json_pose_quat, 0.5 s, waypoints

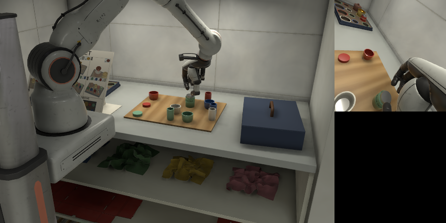R 693 -188 74, 3 2 -100, 76 64 3, 31, tips 23 30 157, 23 103 159, 9 62 105, -14 57 94, -31 56 85. Base. Camera -620 -633 580, 84 36 -40, 39 -92 0
{"arm": {"position": [0.693, -0.188, 0.074], "rotation": [0.008, 0.421, 0.907, 0.013], "gripper": 0.031, "thumb": [0.023, 0.030, 0.157], "index": [0.023, 0.103, 0.159], "middle": [0.009, 0.062, 0.105], "ring": [-0.014, 0.057, 0.094], "little": [-0.031, 0.056, 0.085]}, "base": [0.000, 0.000, 0.000]}

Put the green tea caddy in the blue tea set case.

{"arm": {"position": [0.692, -0.191, 0.048], "gripper": 0.030, "thumb": [0.023, 0.032, 0.156], "index": [0.023, 0.101, 0.157], "ring": [-0.014, 0.058, 0.094], "little": [-0.030, 0.056, 0.085]}}
